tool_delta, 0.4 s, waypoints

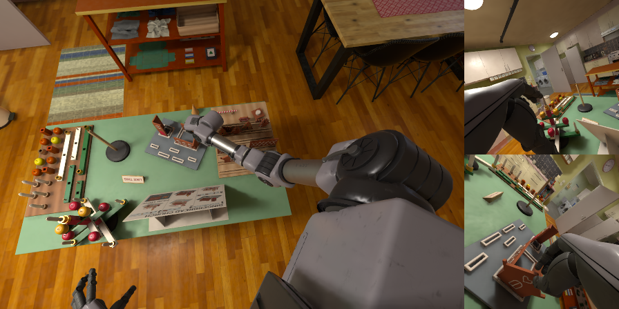R -184 857 452, -1 98 18, -95 -6 30, 11, tips 15 34 124, 22 60 126, 5 60 125, -11 40 66, -27 38 60. L -324 607 -136, -28 82 50, 79 49 -37, 96, tips 15 12 123, 26 -105 124, 5 -106 125, -16 -106 122, -40 -102 103. Base. Head -59 69. Camera 1001, 0 93 36, 100 0 0

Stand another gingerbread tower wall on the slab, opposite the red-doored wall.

R493445463507499516508t500496500i500505499m500505500r500500500l500500500 L500500500 E500500
